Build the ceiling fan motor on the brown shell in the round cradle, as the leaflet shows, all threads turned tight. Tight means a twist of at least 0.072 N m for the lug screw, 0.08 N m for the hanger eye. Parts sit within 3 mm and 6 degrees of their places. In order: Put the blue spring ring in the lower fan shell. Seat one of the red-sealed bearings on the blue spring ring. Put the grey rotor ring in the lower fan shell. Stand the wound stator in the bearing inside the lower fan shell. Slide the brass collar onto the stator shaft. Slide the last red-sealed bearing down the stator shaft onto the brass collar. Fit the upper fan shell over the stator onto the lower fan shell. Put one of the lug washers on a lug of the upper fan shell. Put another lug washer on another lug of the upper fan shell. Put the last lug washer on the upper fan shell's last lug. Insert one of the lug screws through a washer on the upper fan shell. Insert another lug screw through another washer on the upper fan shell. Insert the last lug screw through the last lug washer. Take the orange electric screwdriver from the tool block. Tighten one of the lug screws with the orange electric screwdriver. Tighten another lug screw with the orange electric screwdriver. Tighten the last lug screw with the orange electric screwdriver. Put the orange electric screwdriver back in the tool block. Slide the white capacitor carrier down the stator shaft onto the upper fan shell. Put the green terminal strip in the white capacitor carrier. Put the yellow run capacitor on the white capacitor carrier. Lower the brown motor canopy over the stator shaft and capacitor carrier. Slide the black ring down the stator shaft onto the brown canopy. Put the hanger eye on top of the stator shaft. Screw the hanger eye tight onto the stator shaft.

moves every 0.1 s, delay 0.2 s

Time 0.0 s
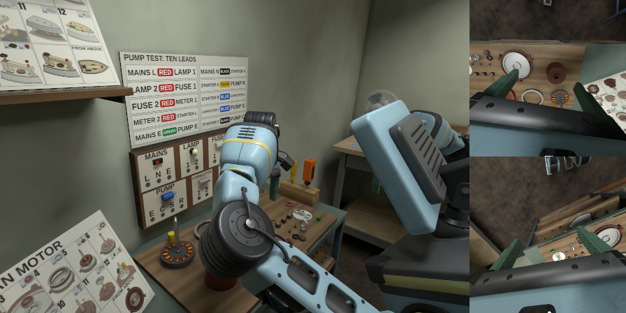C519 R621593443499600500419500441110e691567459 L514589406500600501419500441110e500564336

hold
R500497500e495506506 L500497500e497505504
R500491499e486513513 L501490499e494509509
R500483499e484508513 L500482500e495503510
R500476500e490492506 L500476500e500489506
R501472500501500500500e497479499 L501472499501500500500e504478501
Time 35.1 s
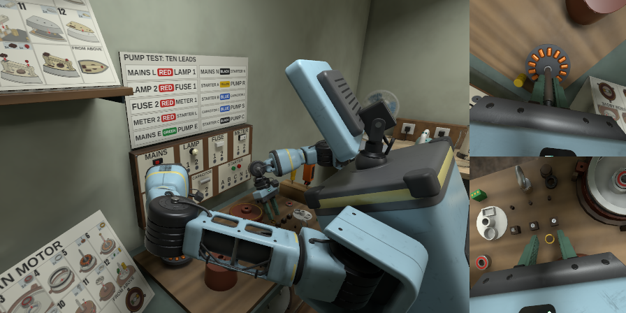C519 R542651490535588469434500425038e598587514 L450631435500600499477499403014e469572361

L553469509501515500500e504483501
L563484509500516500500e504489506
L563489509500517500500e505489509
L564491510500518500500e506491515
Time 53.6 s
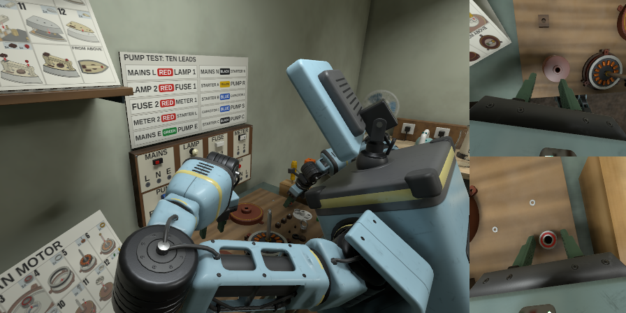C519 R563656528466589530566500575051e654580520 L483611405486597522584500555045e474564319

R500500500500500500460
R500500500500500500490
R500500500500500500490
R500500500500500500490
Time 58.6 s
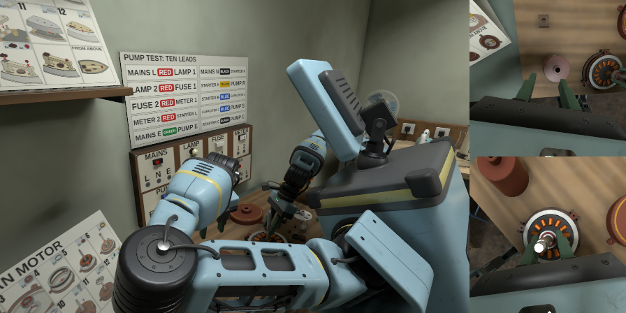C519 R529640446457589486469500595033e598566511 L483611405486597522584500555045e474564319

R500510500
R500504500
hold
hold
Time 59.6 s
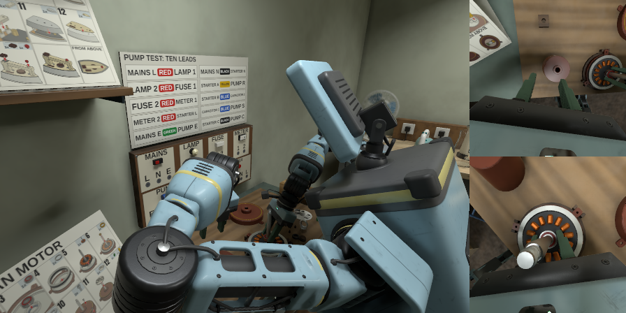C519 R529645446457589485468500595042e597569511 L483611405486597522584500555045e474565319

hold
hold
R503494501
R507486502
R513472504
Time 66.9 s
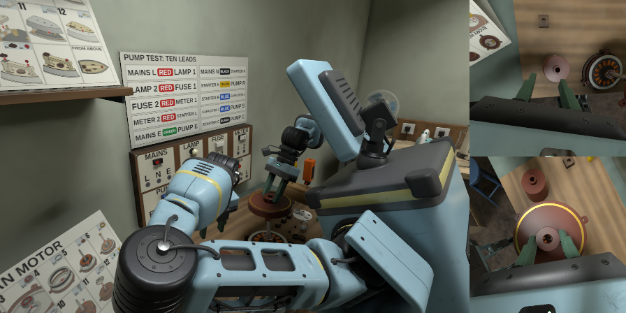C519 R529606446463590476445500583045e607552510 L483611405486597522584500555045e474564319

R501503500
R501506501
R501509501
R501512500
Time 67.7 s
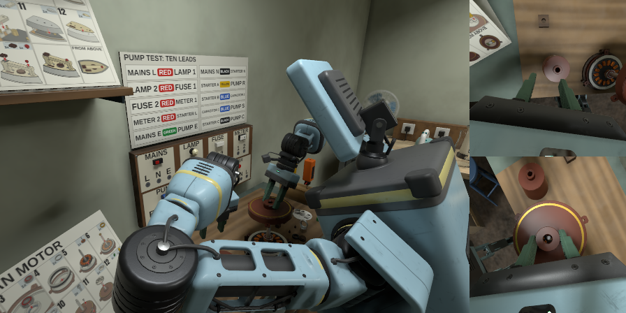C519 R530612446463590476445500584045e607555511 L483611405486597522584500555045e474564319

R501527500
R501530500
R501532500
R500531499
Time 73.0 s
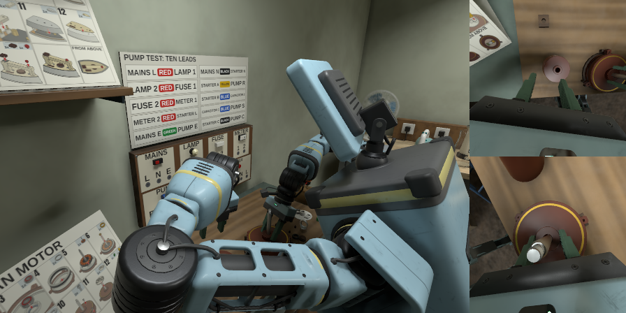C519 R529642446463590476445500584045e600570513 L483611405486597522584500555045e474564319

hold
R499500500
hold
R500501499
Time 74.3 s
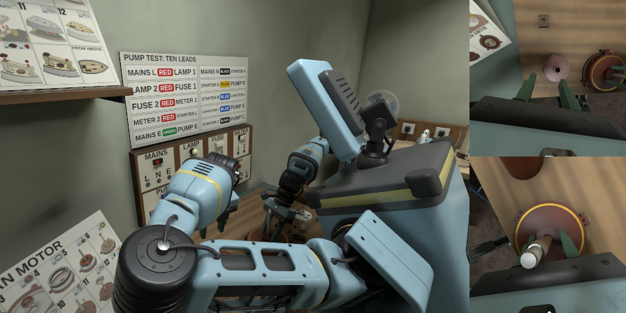C519 R529644446463590476445500584045e600571513 L483611405486597522584500555045e474564319

R499501500500500500510
R500501500500500500509
hold
hold
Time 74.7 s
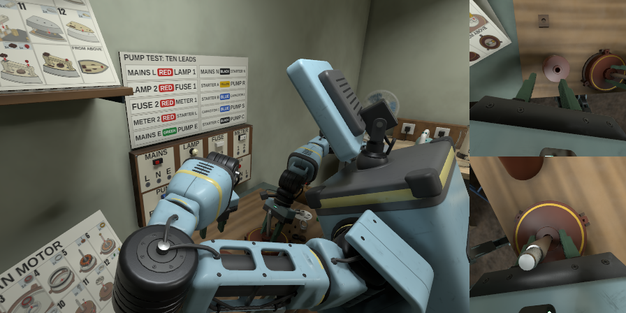C519 R529644446463590476445500584055e599572513 L483611405486597522584500555045e474564319

hold
hold
R502493502
R506485505500502499500
R512471513501509497500e517477502
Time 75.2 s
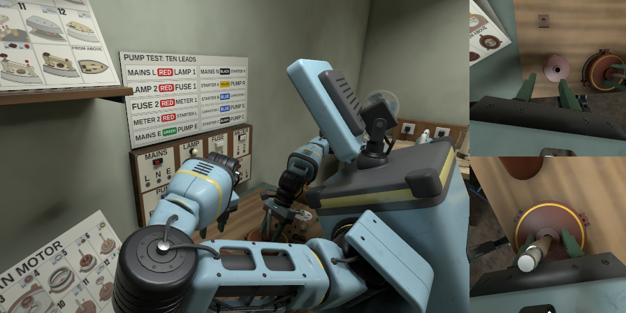C519 R529644446463590476445500584054e599572513 L483611405486597522584500555045e474564319

R516463523502518495497e523469501
R514472542503528493500e526475502
R510490558503535490491e522488503
R506502566502539488500e516494503
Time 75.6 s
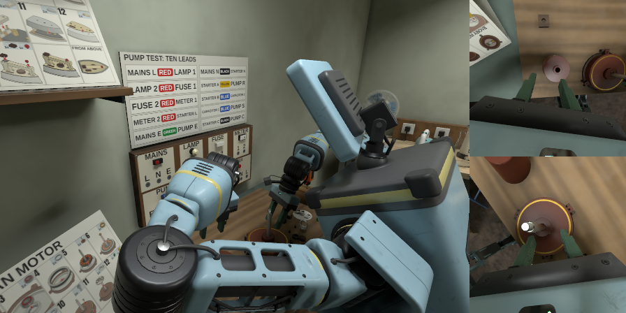C519 R535631456465593487467501595051e609561514 L483611405486597522584500555045e474564319

R504509566501541487490e508499502
R504511564499543487500e503501501
R505514562498543488497
R504515562496541489500
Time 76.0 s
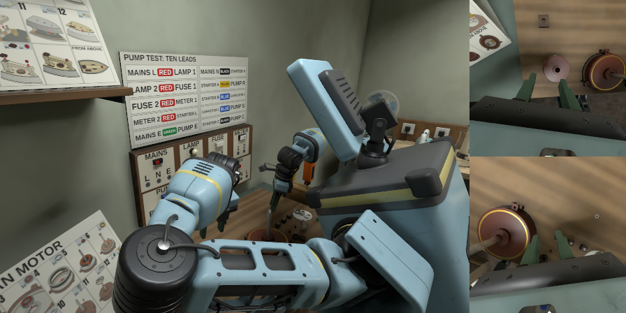C519 R537634484481598504527501596032e614560515 L483611405486597522584500555045e474564319

R504519560495538490500
R503524551495533492500
R502529538496526495500
R501529521497515497500e493514501
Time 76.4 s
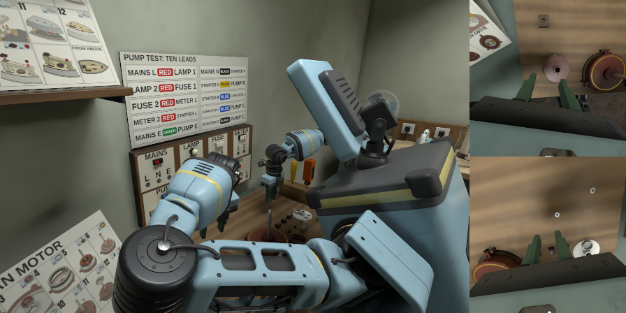C519 R538640507496600503571500571028e614564517 L483611405486597522584500555045e474564319

R500523507499506499500
R500514501
R500508499
R500503499
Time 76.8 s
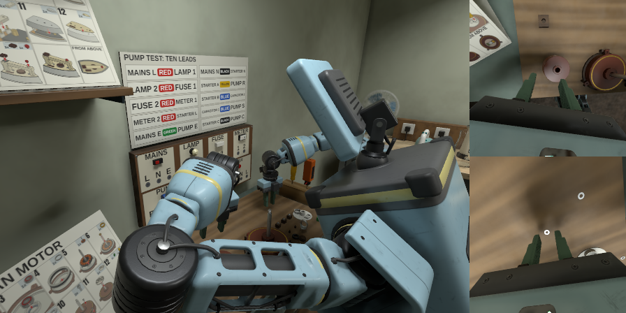C519 R539651515501600499584500555028e611571517 L483611405486597522584500555045e474564319

hold
hold
R499503500
R498506500
R498508500
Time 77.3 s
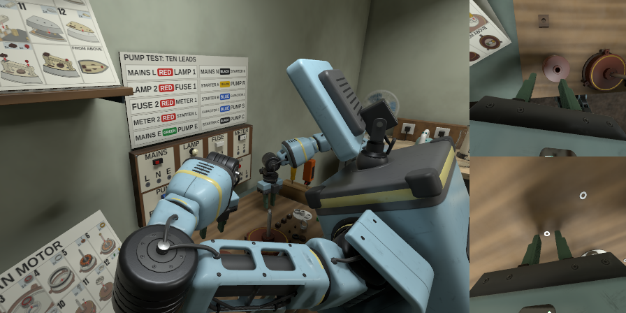C519 R539652514500600500583500555028e611572517 L483611405486597522584500555045e474564319

R498509501
R499508500
R500506500
R500504500
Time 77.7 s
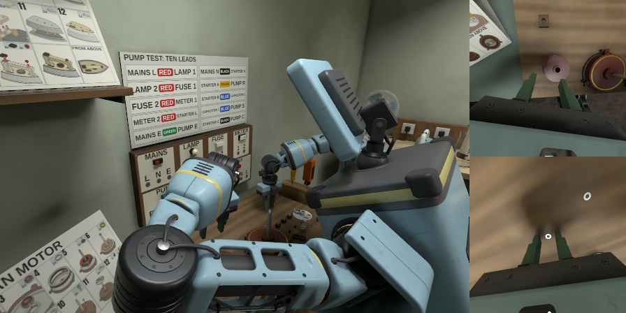C519 R538656515500600500583500555028e610574517 L483611405486597522584500555045e474564319

hold
hold
R500501500500500500484
hold
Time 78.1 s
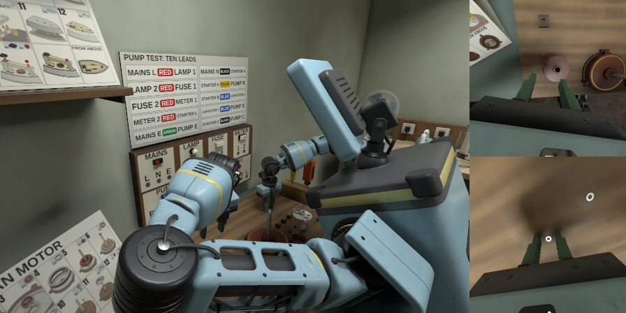C519 R538657515500600500583500555028e609574517 L483611405486597522584500555045e474564319

hold
hold
R501501500500500500488
hold
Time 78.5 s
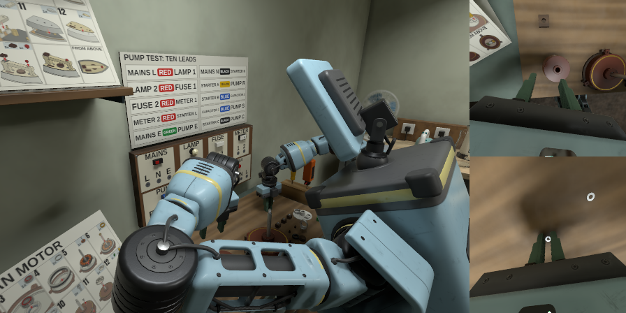C519 R538657514500600500583500555013e609574517 L483611405486597522584500555045e474564319

hold
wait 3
R500494500
R500485499
R495471491500498501500
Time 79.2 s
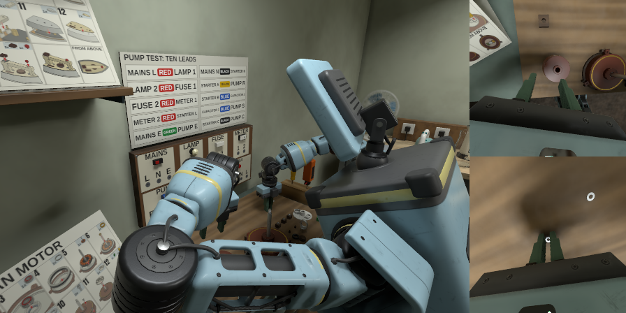C519 R538657514500600500583500555010e610574517 L483611405486597522584500555045e474564319

R490464480499495501500
R482470464499493501500
R476483451499493501500e475488488
R474492445499492501500e469491485
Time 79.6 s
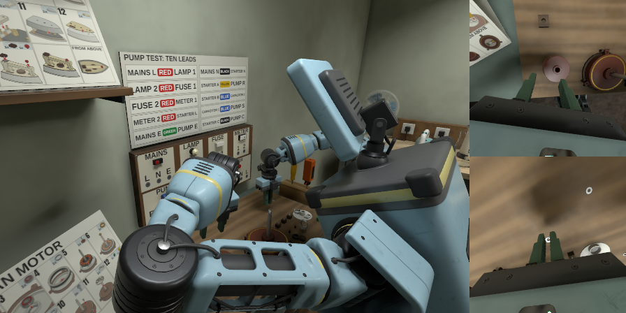C519 R534644506499600499580502560010e608568516 L483611405486597522584500555045e474564319

R473494443498492502500e469494484
R474496444498492502500e468496482
R474497444498492502500
R475499447498493502500
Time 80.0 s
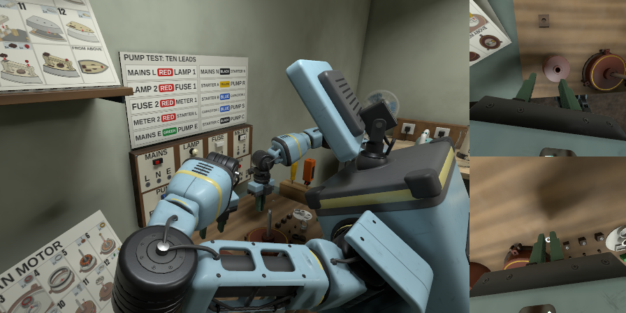C519 R523641482497600497572504569010e594565509 L483611405486597522584500555045e474564319

R478503453499495502500
R485508468499497501500
R493512484
R497510495
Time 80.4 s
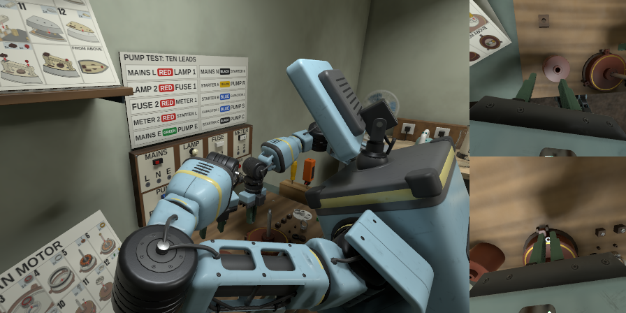C519 R514642462496600495566506575010e582566500 L483611405486597522584500555045e474564319

R499507499
hold
hold
R501500501
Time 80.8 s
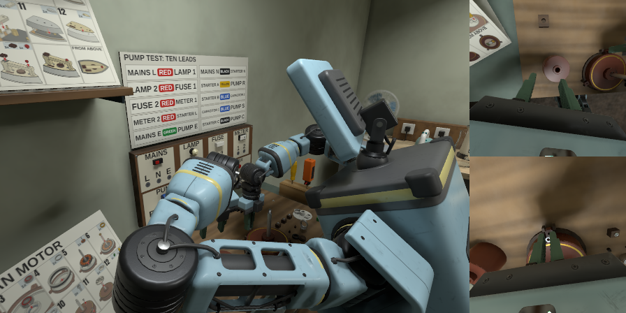C519 R513645461495600495566507575010e580568499 L483611405486597522584500555045e474564319

hold
R500501500
R500503500
R500507500
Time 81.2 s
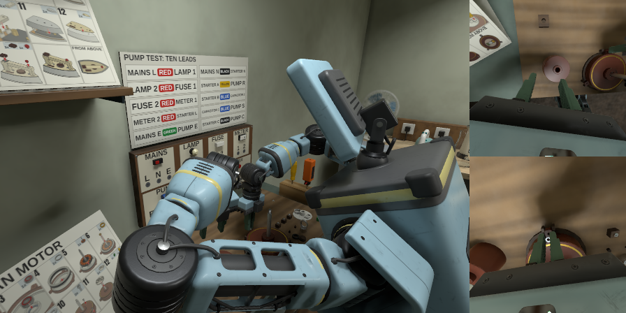C519 R513645461495600495566507575010e580568500 L483611405486597522584500555045e474564319

R500510500
R500512500
R500510500
R500506500
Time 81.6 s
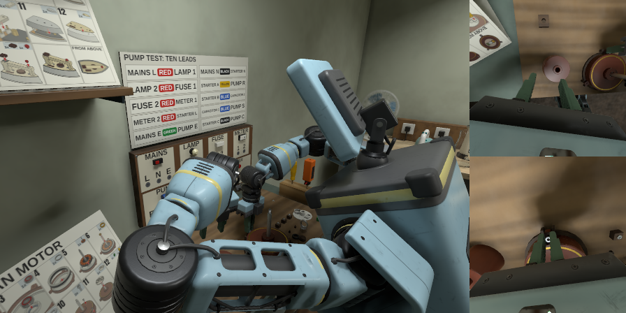C519 R513649461495600495566507575010e580571500 L483611405486597522584500555045e474564319

hold
R500502500
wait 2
R500501499
R499500499
hold
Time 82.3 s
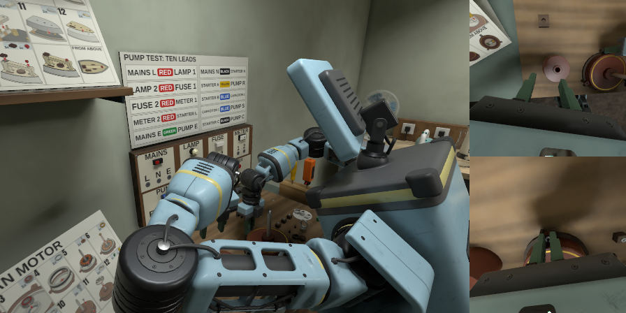C519 R513651461495600495566507575010e579571500 L483611405486597522584500555045e474564319

R500500500500500500510
R500500500500500500509
hold
hold
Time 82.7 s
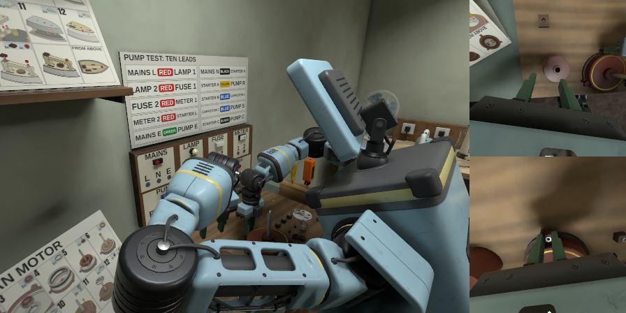C519 R513651461496600495566507575019e579571499 L483611405486597522584500555045e474564319

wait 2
R500492500
R502484502500499500500
R510474507500497500500
R521470514501495500500e523477512
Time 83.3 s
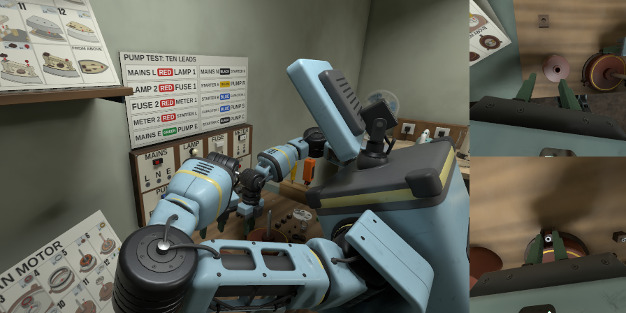C519 R513648461496600495566507575019e580570500 L483611405486597522584500555045e474564319

R535477523501493499500
R546490530500492499500
R552499534500491499500
R552502534501490499504
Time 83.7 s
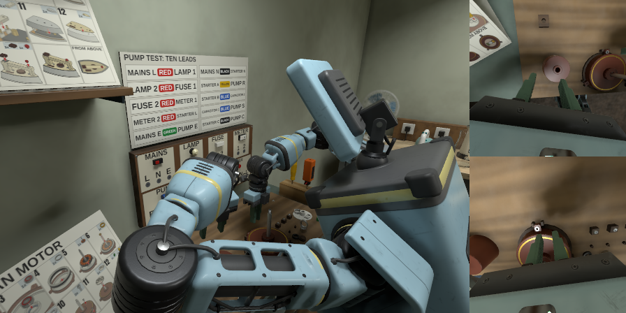C519 R524638468496600496560506580019e595563508 L483611405486597522584500555045e474564318

R553504532501490498500
R553505533501490498503e554503516
R553505533501490499500e557504512
R552505533501490499500e560507509
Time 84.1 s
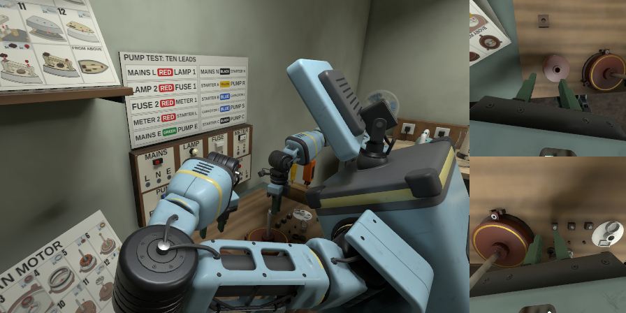C519 R547639483498600496547504588027e618564517 L483611405486597522584500555045e474564318

R552506533501490499500e559510504
R552507533501490498500
R552508532501490498500
R550508532501491499503
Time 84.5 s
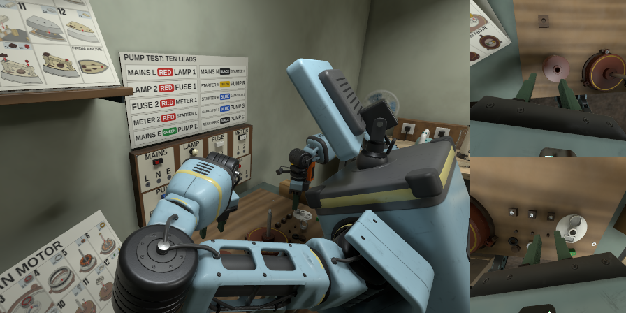C519 R569642497499600498533503594026e645568519 L483611405486597522584500555045e474564319

R548510530501493499500e555527488
R542513526501495499500
R526516516501497499500
R511517507
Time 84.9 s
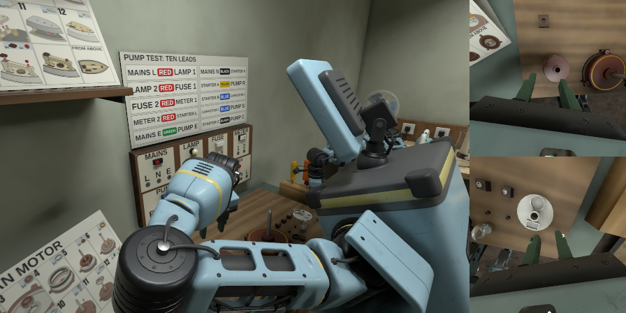C519 R588645509500600499523501597029e664576516 L483611405486597522584500555045e474564318

R502513502
R500508500
hold
R500501500
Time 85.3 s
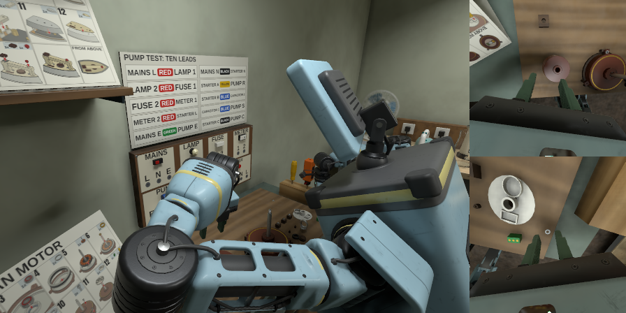C519 R595652514500600500520500598029e671581514 L483611405486597522584500555045e474564319

hold
hold
R499502500
R498505500
R498509500
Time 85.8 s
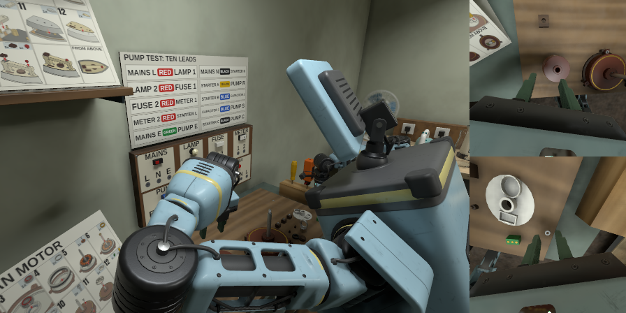C519 R595652513500600500520500598029e670581514 L483611405486597522584500555045e474564319

R498510500
R499508501
R499506501
R500504500
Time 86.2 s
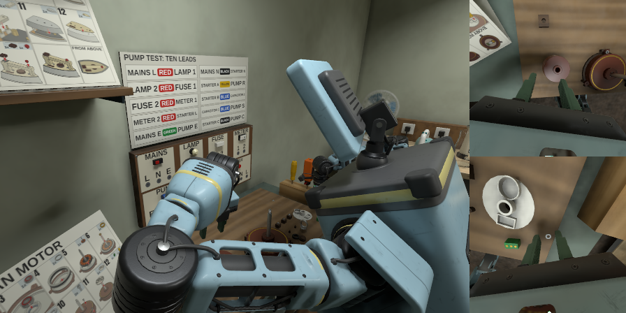C519 R594656513501600500520500598029e669582515 L483611405486597522584500555045e474564319

hold
hold
R500502500
hold
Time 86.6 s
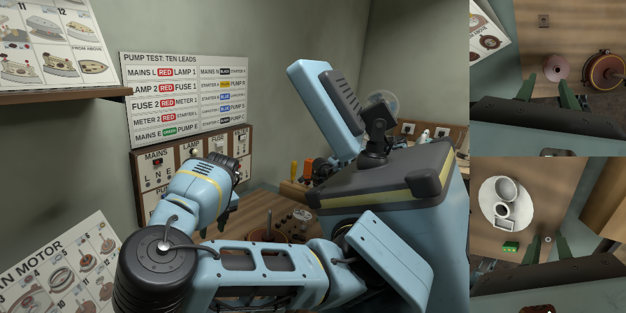C519 R594657514500600500520500598029e668582515 L483611405486597522584500555045e474564319

hold
hold
R500501500500500500483
hold
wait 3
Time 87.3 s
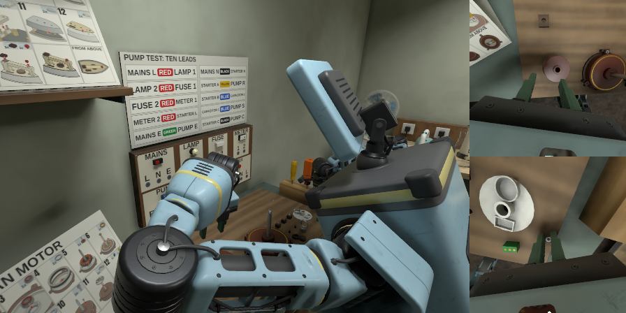C519 R594657513500600500520500598012e668582515 L483611405486597522584500555045e474564319

R501501500500500500494
R501501500500500500494
R500501500500500500495
R500501500500500500495
R500501500500500500495
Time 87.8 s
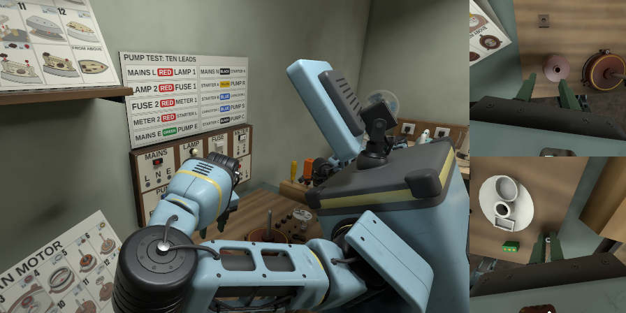C519 R594657513500600500520500598010e669582515 L483611405486597522584500555045e474564319

hold
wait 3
R500495500
R500489500
R500479500500498500500
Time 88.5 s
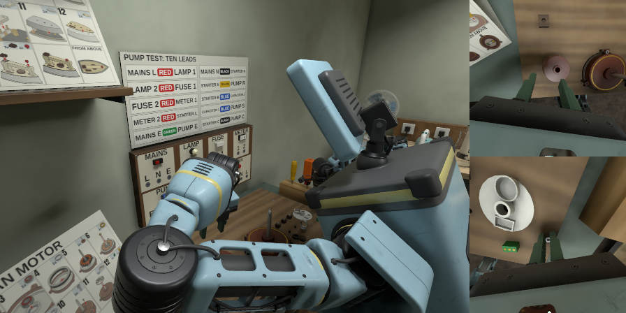C519 R594657513500600500520500598010e669582514 L483611405486597522584500555045e474564319

R499470500500495500500
R498460499499491500500
R496454495499489500500
R487459479498486500500
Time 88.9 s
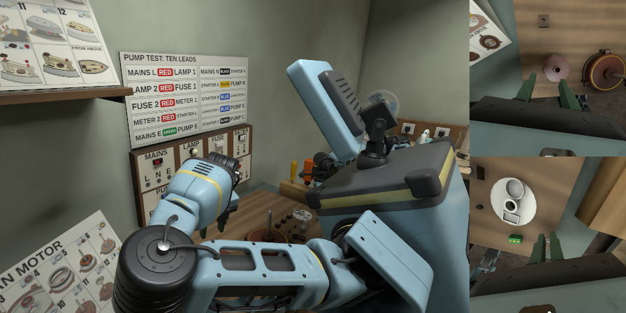C519 R594647513500600500515500599010e671580513 L483611405486597522584500555045e474564319

R477468463498483499500e473477509
R471479453498482499500
R469488449498481500500
R469495447498480500500
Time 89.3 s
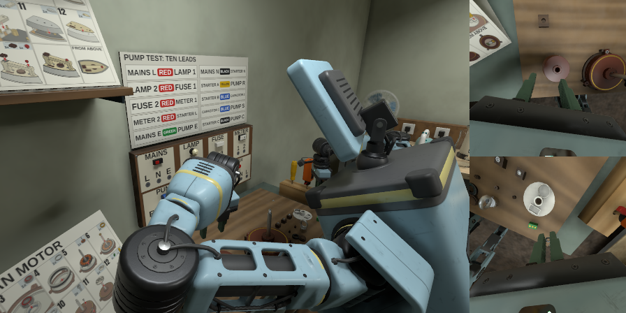C519 R589632505500600498496502600010e666575515 L484611405486597522584500555045e474564319

R469497447497479500500e444479505
R469500447497479500500
R468501447497478500500
R468503446497477500500
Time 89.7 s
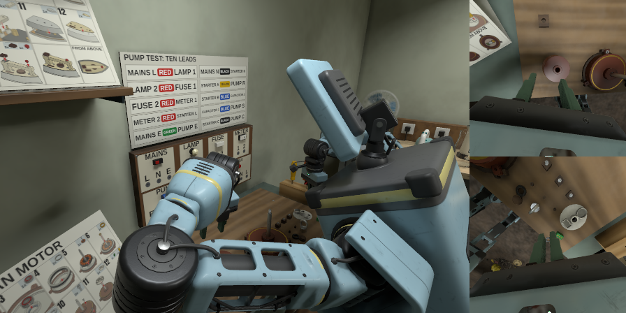C519 R575628480502600496463505593010e637563519 L483611405486597522584500555045e474564319

R468503446497478500500e432491485
R468504446498478499500e431493479
R467504447498478499500e434496474
R467504448498479499500
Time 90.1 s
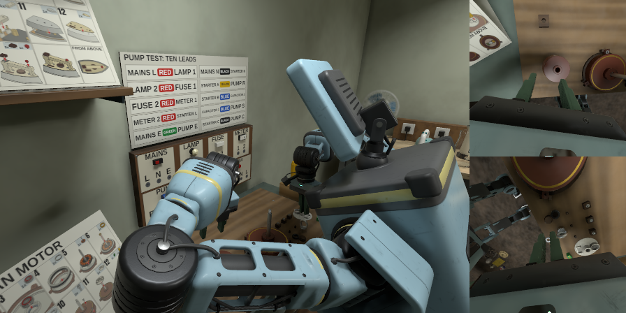C519 R563629460505600494438508578010e615560516 L483611405486597522584500555045e474564319

R466504448498479500500
R465504450498480500500
R463504454498481499500
R458504464499482499500e459509460
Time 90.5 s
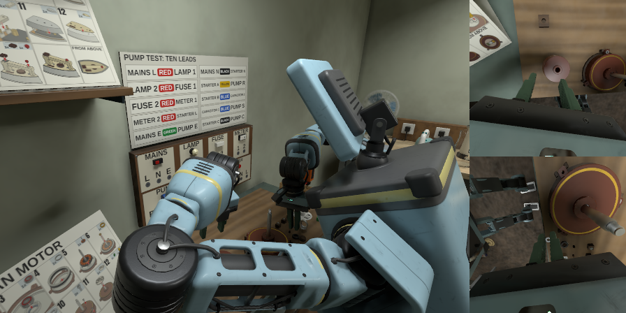C519 R549631437509599495417511554010e587560502 L483611405486597522584500555045e474564319

R455506478499484499500
R464517496499487500500
R476529509500490500500
R488530511500494500500
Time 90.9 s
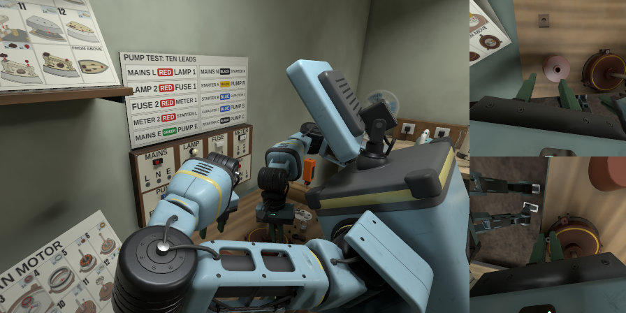C519 R530633421513599496405514527010e567567485 L483611405486597522584500555045e474564319

R496523505500497500500
R500514501
R500508500
hold
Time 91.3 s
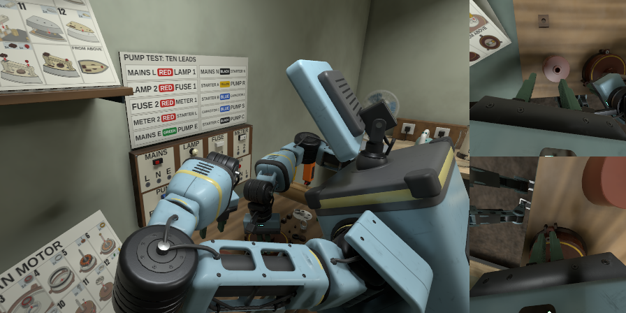C519 R525644424514599497403514519010e566574484 L483611405486597522584500555045e474564319

hold
hold
R500503500
R500507501
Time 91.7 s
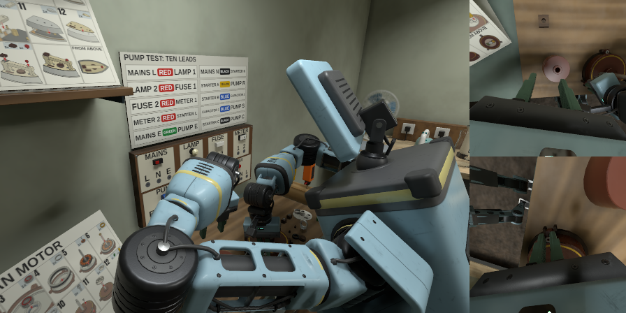C519 R525646424514599497403514519010e566574484 L483611405486597522584500555045e474564319

R500511501
R500512501
R501510500
R500506500
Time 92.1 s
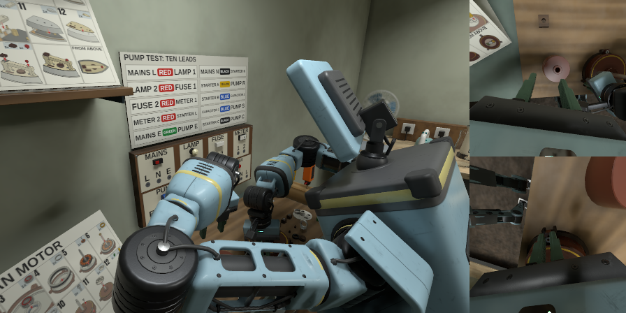C519 R525650425514599497403514519010e565576484 L483611405486597522584500555045e474564319

hold
R500502500
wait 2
R500501500
R500500500
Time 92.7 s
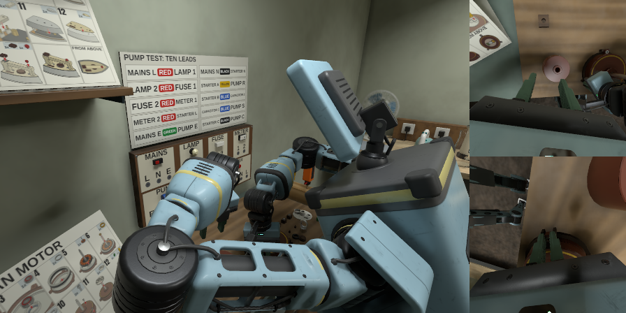C519 R526651425514599497403514519010e565577484 L483611405486597522584500555045e474564319

hold
R500500500500500500510
R500500500500500500509
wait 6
R501493499500502501500
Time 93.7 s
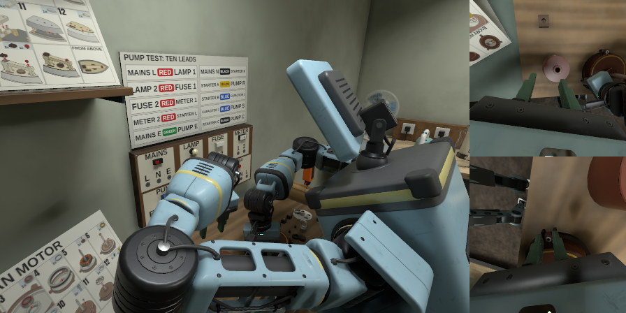C519 R526651425514599497403514519019e565577484 L483611405486597522584500555045e474564319

R503484496500506501500
R509471488499518501500e505479502
R517463482499530502500e508471504
R522463492500538503500e517468512
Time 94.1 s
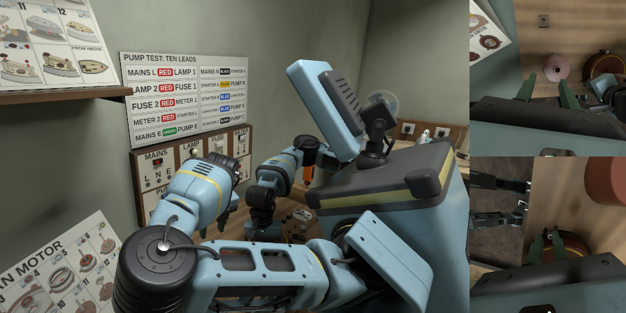C519 R527644422512599495406513531019e566572485 L483611405486597522584500555045e474564319

R523471507500542503500e525470520
R521482525499544503500e533475527
R517491536500543502503e536481529
R514498540501543502500e537485528
